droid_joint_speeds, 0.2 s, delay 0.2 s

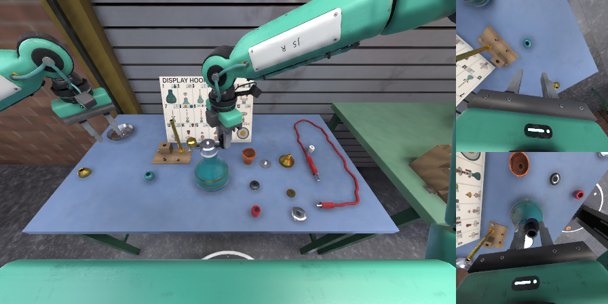R joints 131 12 -119 106 -53 65 133, 478 14 213, 0 1 -100, -84 -54 0, 29. L joints 101 69 -82 116 -78 105 -91, 480 362 237, 0 0 -100, -64 77 0, 40. Torso joints 474. Base. Head 0 48. Camera 133 1 544, 67 0 -75, 0 -100 0

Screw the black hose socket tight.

[0.22, -0.17, -0.27, -0.01, 0.31, -0.22, 1.29, 1.00, 0.00, 0.00, 0.00, 0.00, 0.00, 0.00, 0.00, 0.64, 0.000, 0.000, 0.000, 0.00, 0.00, 0.00]
